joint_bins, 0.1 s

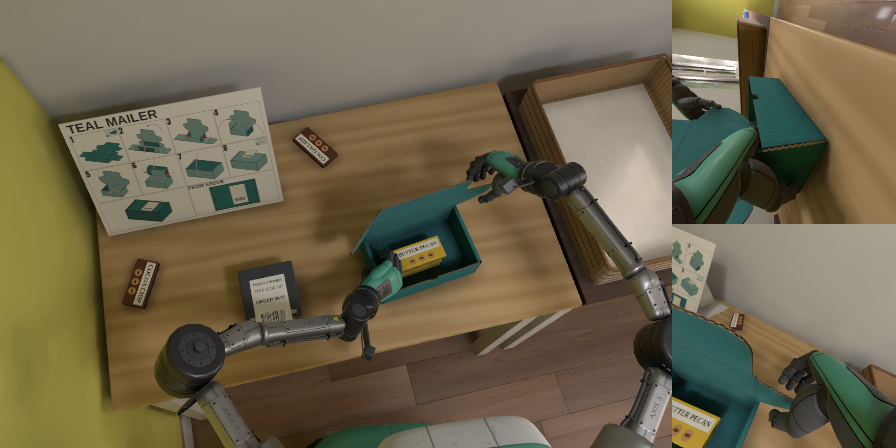R joints 97 42 -86 71 97 -53 17, 665 -157 973, -11 32 -94, 96 28 -2, 36, tips 15 21 125, 21 73 125, 4 72 125, -12 73 121, -28 75 110. L joints 107 40 -127 117 11 -39 39, 531 63 841, 66 21 -72, -29 96 0, 26, tips 15 -26 124, 21 -67 125, 4 -67 125, -13 -68 122, -28 -70 109. Torso joints 227. Base. Camera 134 163 2121, 37 -1 -93, -3 -100 0

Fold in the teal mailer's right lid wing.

128 128 128 128 128 128 128 96 128 128 128 128 128 128 128 128 128 128 128 128 128 128 128 128 128 128 129 128 128 128 67 128 128 128 128 128 128 128 128 128 128 128 128 128 128 128 128 128 128 128
